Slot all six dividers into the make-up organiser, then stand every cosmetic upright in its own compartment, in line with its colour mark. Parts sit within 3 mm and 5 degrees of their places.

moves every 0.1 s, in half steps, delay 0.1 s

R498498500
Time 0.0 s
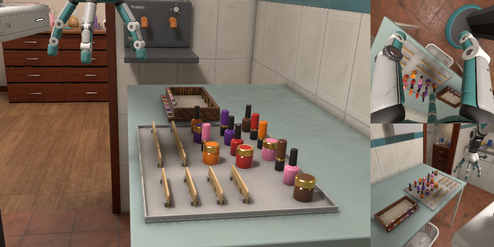C519 R461532441500600500508500600158t500410647i585472647m553573647r447573647l415472647e395409490

Ri502499499l498499499
Ri510497495l490497495
Ri519494489l481494489
Ri518494489l482494489
Ri516495489l484495489
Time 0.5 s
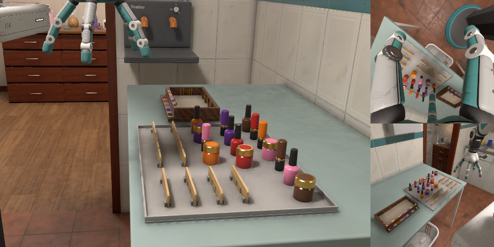C519 R461532441500600500508500600158t500410647i598468640m553573647r447573647l402468640e395409490

Ri512496491l488496491
hold
hold
hold
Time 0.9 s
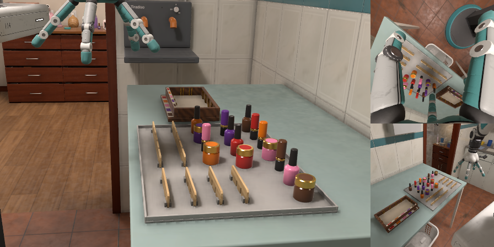C519 R461532441500600500508500600158t500410647i612463630m553573647r447573647l388463630e395409490

R497490505500502500500t500504500m498497500r502497500
R497480515500506500500t500507500m496494500r504494500
R497476540500514500500t500510500m494492500r506492500
R497480563500522500500t500510500m494492500r506492500
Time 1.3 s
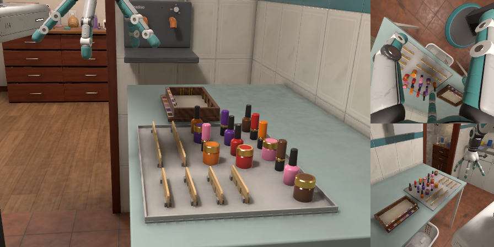C519 R462529443500600500511500599153t500416647i613463629m549568647r451568647l387463629e394409492

R496484577500530500500t500509500m494492500r506492500
R496488579500536500500t500507500m494492500r506492500
R498492577502538500500t500505500m494491500r506491500
R499496572502536500500t500505500m494491500r506491500
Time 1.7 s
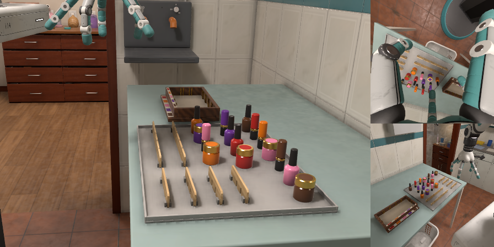C519 R461526460500600499535501594128t500427647i613463629m542558647r458558647l387463629e388406499

R498496568500536500500t500506500m494491500r506491500
R497496566500538500500t500507500m493491500r507491500
R497498564502538500500t500508500m493491500r507491500
R497500564502536500500t500508500m493491500r507491500
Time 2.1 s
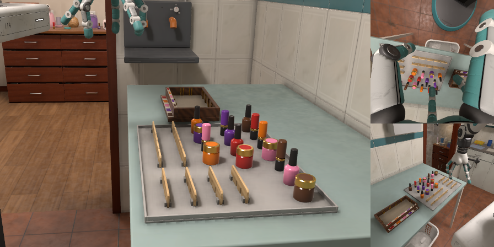C519 R461526475500600499560501580105t500435647i613463629m534547647r466547647l387463629e384404504

R497502564502536500500t500508500m493491500r507491500
R499502564502536500500t500508500m493491500r507491500
R497508564502538500500t500509500m493490500r507490500
R497514566500538500500t500510500m493490500r507490500
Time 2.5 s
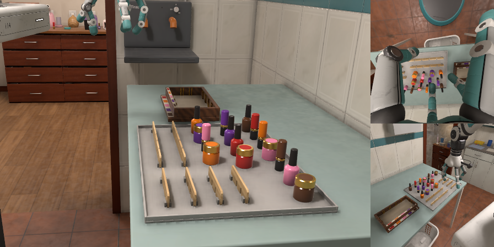C519 R461527490500600500579500561081t500445647i613463629m526536647r474536647l387463629e381404507

R498522568500536500500t500510500m493490500r507490500
R498532570502536500500t500511500m493490500r507491500
R498548570502536500500t500511499m493490499r507490499
R498564570502534500500t500511499m493490499r507490499
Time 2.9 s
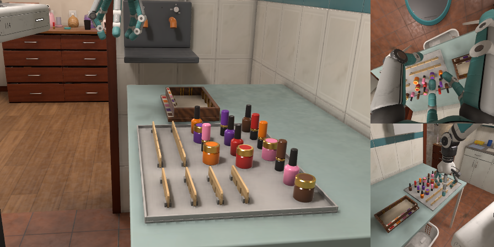C519 R461533505500600499593500536053t500458647i613463629m518525647r482525647l387463629e383404509

R498580560502526500500t500511500m493491500r507490500
R497592548502520500500t500511500m497496500r504494500
R498598535502514500500t500511501m497496500r503496500
R497598523501510498500t500511500m497496499r502497499
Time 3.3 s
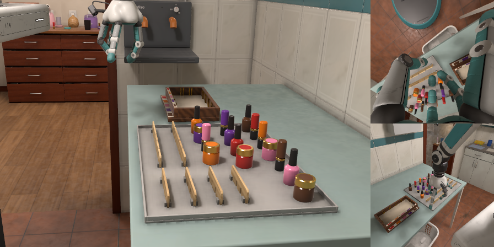C519 R461551518499600499598501518029t500472647i613463629m512516647r489515647l387463629e396407513

R497588513t500511500
R497574505500502500500t500506497i499500501m496494497r505494497l501500501
R498550500t500501500i500500499m500499500r501499500l500500499
R498528499t500501500
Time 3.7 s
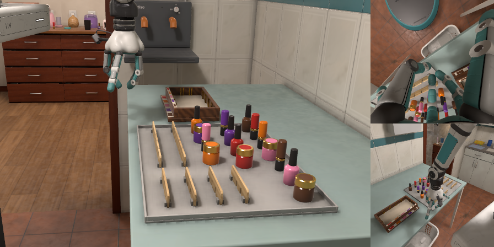C519 R461570521499600499599501515014t500483646i613463629m508511645r492511645l387463629e414416516

R498512499501500498500t500508497i499501501m497496498r502496498l501501501
Rt500500501i502500498m500501501r499501501l498500498
R497498497t500501500i503499497m499500500r500499500l497499497
Rt500498502m502503501r499503501
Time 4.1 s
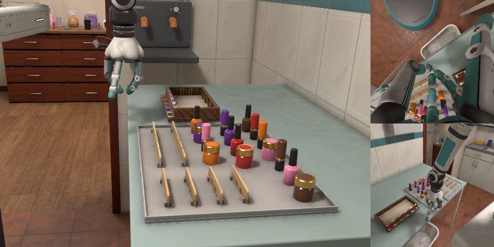C519 R461572521500600500599500515011t500486646i609465633m508510646r492510646l391465633e417418516

R498498499
hold
Ri504499496l496499496
R495496497
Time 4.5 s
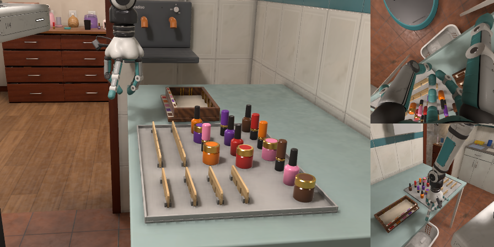C519 R461572521500600500599500515015t500485647i609464632m509513646r491513646l391464632e417418516

hold
hold
hold
B500499500
B504494500
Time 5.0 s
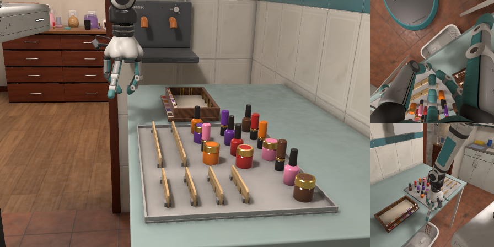C519 R461572521500600500599500515015t500485647i610465632m509513646r491513646l390465632e417418516

B512484500
B521472500
B527461499
B532454499
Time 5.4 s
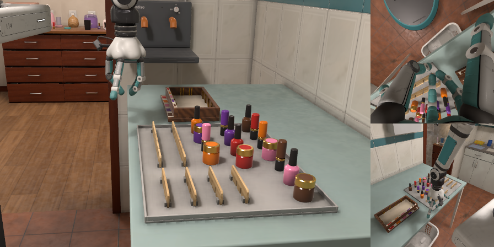C519 R464572515500600500599500515015t500485647i610465632m509513646r491513646l390465632e421417509

B534451499
B534452499
B532455499
B527461500
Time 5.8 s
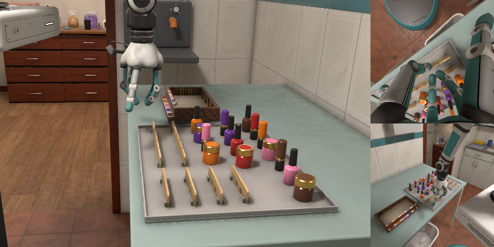C519 R478572491500600500599500514015t500485647i610465632m509513646r491513646l390465632e434418487

B521470500
B513481500
B506493500
R497498505
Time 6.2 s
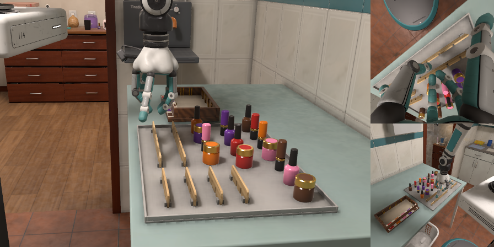C519 R486572477500600500599500514015t500485647i610465632m509513646r491513646l390465632e442417473

hold
hold
hold
hold
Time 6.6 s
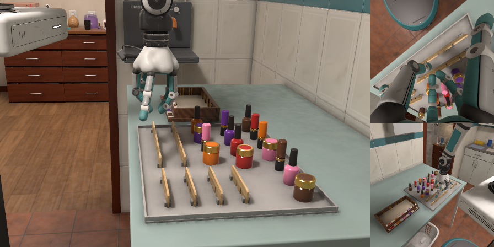C519 R486572478500600500599500514015t500485647i610465632m509513646r491513646l390465632e442417473

hold
hold
hold
R498506499
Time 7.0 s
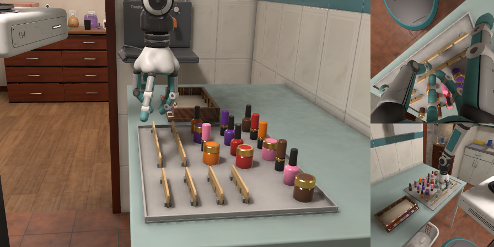C519 R486572477500600500599500514015t500485647i610465632m509513646r491513646l390465632e442418473

R498516499
R498532499
R498544500
R498552500
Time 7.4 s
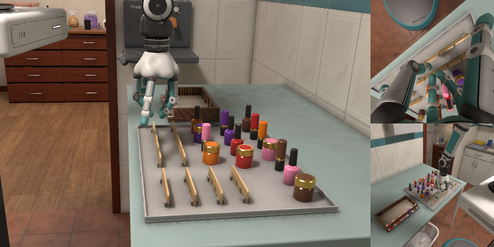C519 R486576477500600500599500514015t500485647i610465632m509513646r491513646l390465632e446420473

R498552499
R498544499
R497536497
R498524499
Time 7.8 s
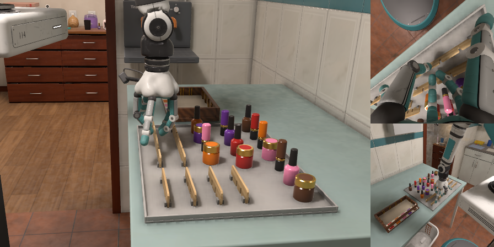C519 R486587478500600500599500514015t500485647i610465632m509513646r491513646l390465632e455428474

R498514499
hold
hold
hold
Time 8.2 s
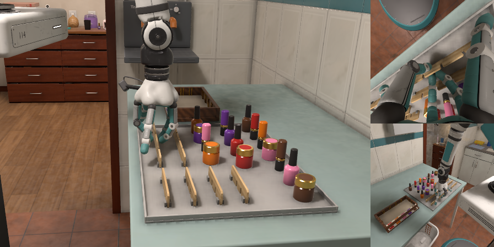C519 R486591478500600500599500514015t500485647i610465632m509513646r491513646l390465632e458431474

Rt500504500i503499497m498498501r501498501l497499497
R498500499t500505500m498497501r502496501
Rt500505500m497496500r503496500
Rt500505499m496495499r504495499
Rt500505500m496495500r504495500
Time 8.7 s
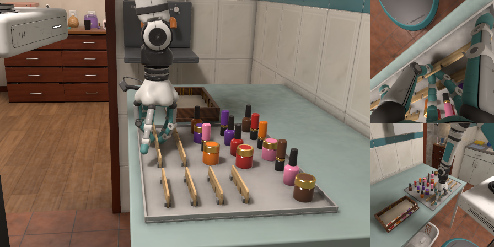C519 R486591478500600500599500514008t500489647i610465632m508510647r493510647l390465632e458431475

Rt500502500m496495500r504494501
Rt500502499m498498498r502497498
Rt500505496i501499498m496495495r504495495l498499498
Rt500509494i498500502m494494494r505494493l502500502
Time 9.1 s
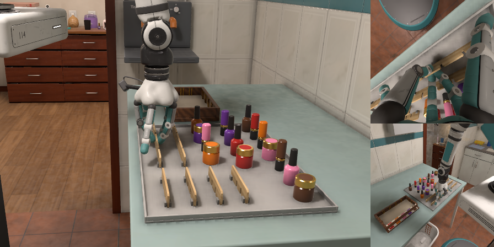C519 R486591478500600500599500514004t500491648i610465632m507508649r494508650l390465632e458431475

Rt500509494i495501504m494493494l505501504
Rt500509495i495502504r506493495l506502505
Ri495502504l506502505
R498492499i494502504l505502504
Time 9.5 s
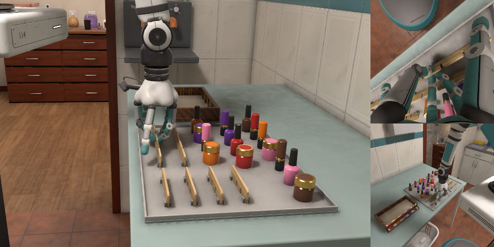C519 R486591478500600500599500514003t500492646i605466636m506508647r494508647l395465636e458431475

R498480499
R500460502i496501503m494492495
R502438510i495502503r505493495
R508428531
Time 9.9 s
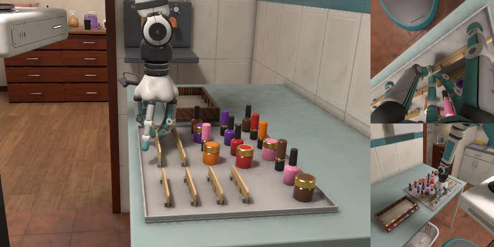C519 R487587478500600500599500514003t500492646i599468640m506508647r494508647l399467639e455428474

R517430562i499500500r505494496l501500501
R525444585i498501501
R528462596
R529476602500498500500t500509495i496501502
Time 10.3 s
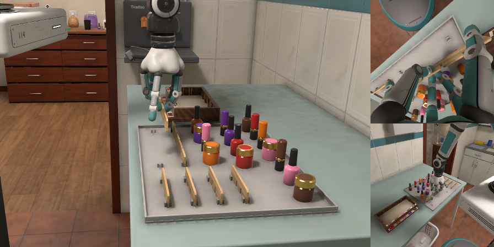C519 R490573490500600500599500514003t500492646i596469642m506508647r494508648l400468640e444420480

R530486604
R530492604500500500500
R529496602i498501501
R530496604500500500500
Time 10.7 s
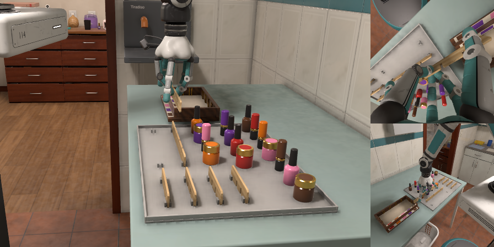C519 R497570513500600498599500515003t500493646i592470644m506508647r494508648l401468640e445423490

R530498604
R530500604
R529500602500500498500i498500500m493491494r505495496
R529504602
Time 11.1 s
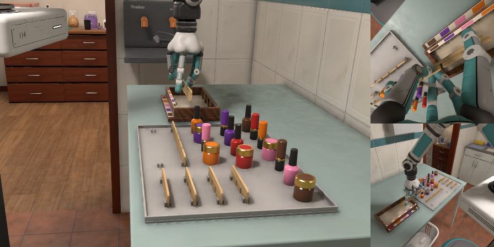C519 R504570537500600498599500515003t500493646i591471645m506508647r494508648l401468640e447430502

R529510602
R527516592
R520524575
R512526551
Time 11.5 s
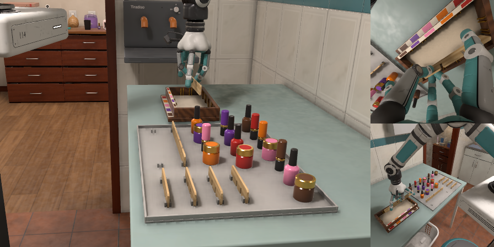C519 R511572559500600497599500515003t500493646i589471645m506508647r494508648l401468640e451442513

R506524523
R501514506
R498504500
R498500499
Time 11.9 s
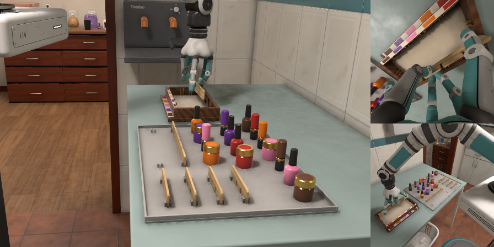C519 R513578566500600497599500515003t500493646i589471645m506508647r494508648l401468640e453449517

hold
hold
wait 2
R497496497m493490493r505495497
hold
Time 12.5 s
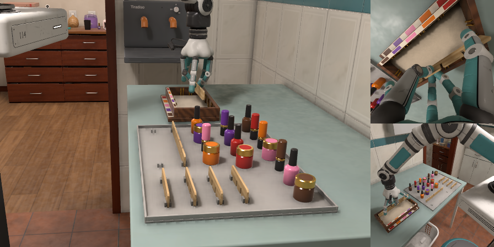C519 R513578566501600497599500515003t500493646i589471645m506508647r494508648l401468640e453449518

hold
hold
R500504498502500501500
R501510498502502501500
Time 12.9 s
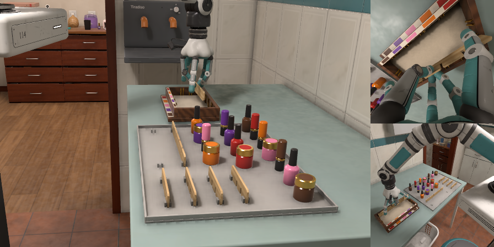C519 R513578566501600498599500515003t500493646i589471645m506508647r494508648l401468640e453449517

R501510496502502501500
R500508498t499510494
R498506499
R498506499
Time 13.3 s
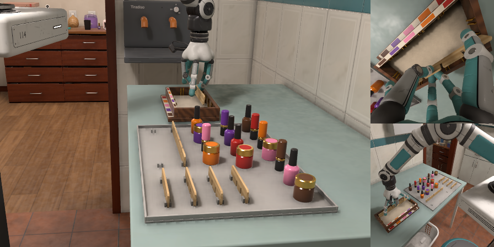C519 R514581566499600499599501514003t500493646i589471645m506508647r494508648l401468640e454450517

R498506499
R498504499
R498500500
R497498503
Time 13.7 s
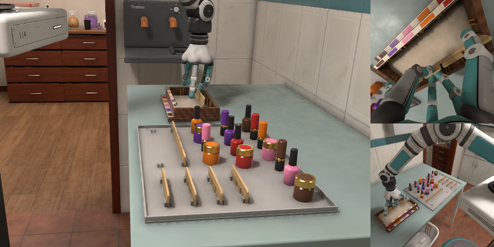C519 R514582566499600499599501514003t500493646i589471645m506508647r494508648l401468640e455452518

R496500501502500500500t499510494m492490492
R497504497504500499500
R499504496504500501500
R499504496
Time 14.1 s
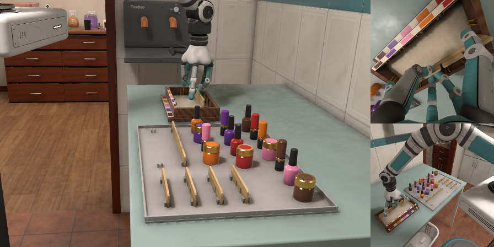C519 R513583567499600501599501514002t500493646i589471645m506508647r493508648l401468640e455452518

R500502498502500500500
R498498499
hold
hold
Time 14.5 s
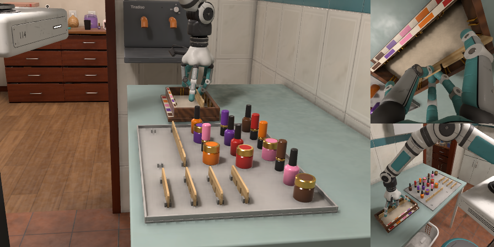C519 R514584567499600502599500514002t500493646i589471645m506508647r493508648l401468640e455452518

R498504499
R498510499
R498512499
R498512499
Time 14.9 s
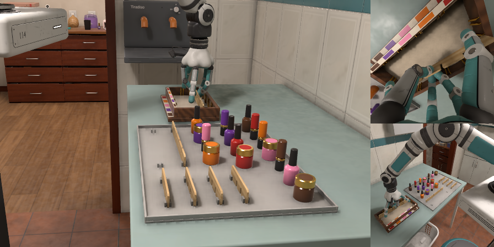C519 R514585566499600502599500514002t500493646i589471645m506508647r493508648l401468640e455453518

R498512499t499509495m495491495r507492494
R498512499
R498508499t499509495m494490494r506493495
R498504499
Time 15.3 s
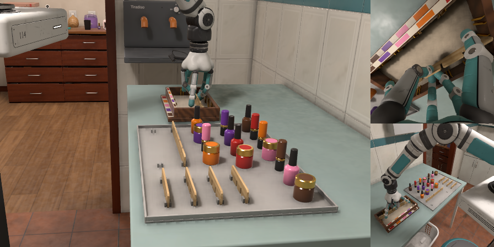C519 R514588567499600502599501514002t500493646i589471645m506508647r494508648l401468640e456455518

R497502497
hold
hold
Rt499507496m495493495r504495497
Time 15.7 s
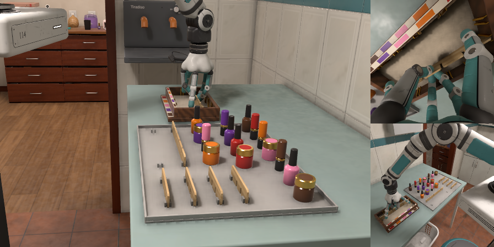C519 R513589566499600502599500514002t500493646i589471645m506508647r494508648l401468640e456455519

R497498497t500502499m498497499r502498499
R497496497t500499500m500501500r500501500
R499494496
R500484498t500499499m501501499r499501499
R497470497
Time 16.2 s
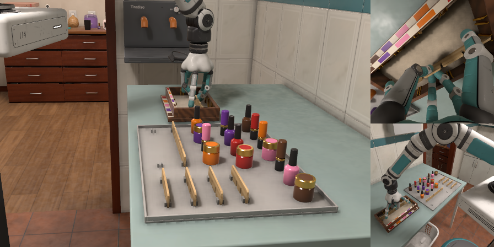C519 R513589566499600502599500514006t500491647i589471645m507509648r493509648l401468640e456455518

R494450483t500497500i503499499m502502500r499502500l498499499
R491438463t500494500i510497495m502504500r498504500l495498496
R488442433i513496493r498503499l491497493
R483458407t500497500i513496492r499502499
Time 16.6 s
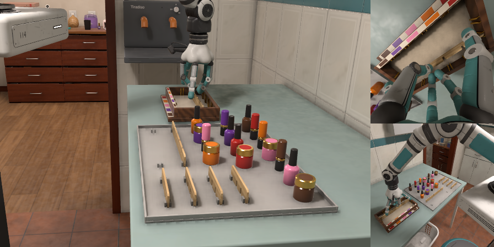C519 R513579563500600502599500514011t500488646i592470643m508511647r492511648l399467639e454447515

R484474391i512496491
R481484387498500500500i511497492m500500499l496499496
R481490389i508498494l496499496
R481494389i505499496
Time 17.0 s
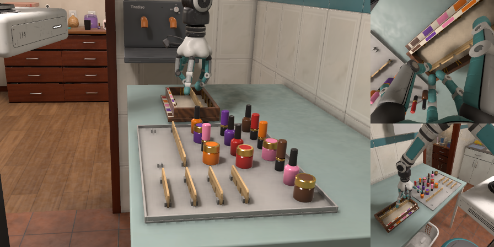C519 R509573540500600502599500514016t500484646i608465633m509513647r491513647l392464633e451435503

R481496387498500500500l498499498
R481498387m500500501
R481498387498498499500
R481500387
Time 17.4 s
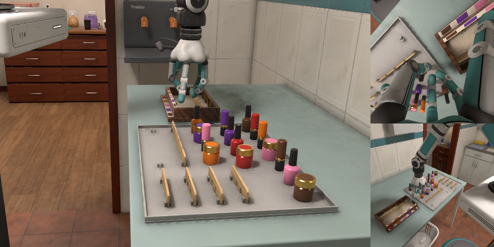C519 R506573516499600501599500514016t500484646i612464630m509513646r491513647l393465634e450428491

R481502389498500500500
R482504393
R483510405
R485514423
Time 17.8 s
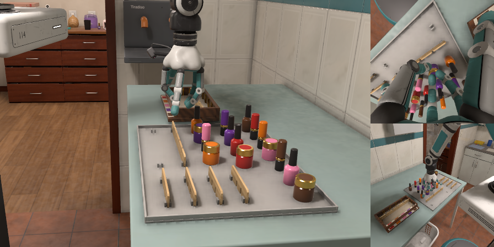C519 R502573492500600501599500515016t500484646i612464630m509513647r491513647l393465635e450424480

R491516453498500499500
R494516477
R496510491
hold
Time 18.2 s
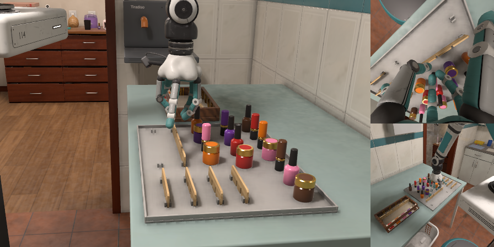C519 R500577481500600500599500515016t500484646i612464630m509513647r491513647l393465635e452425475

hold
hold
R500506498
R500518500
R498534500
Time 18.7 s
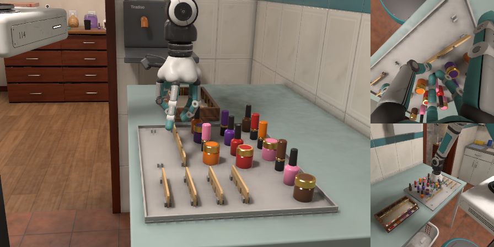C519 R500578481500600500599500515016t500484646i612464630m509513647r491513647l393465635e452426475

R496544501
R496544499
R498538499
R498526499
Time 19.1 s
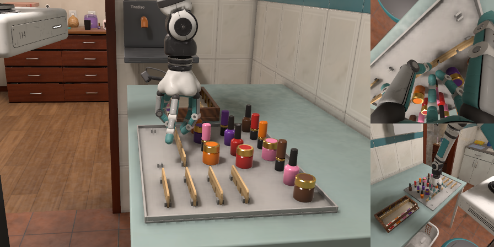C519 R500587481500600500599500515016t500484646i612464630m509513647r491513647l393465635e458431476

R498514499
R498504499
R497500497
hold
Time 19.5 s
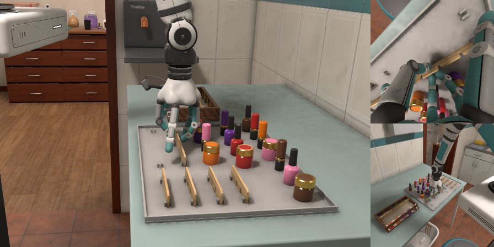C519 R500591481500600500599500515016t500484646i612464630m509513647r491513647l393465635e461434476

hold
Rt500501500m499498500r501498500l494499494
Rt500505500m497495500r503496500
Rr503496500
Rt500505500m496495499r503495500
Rt500505500m495494501r504495500
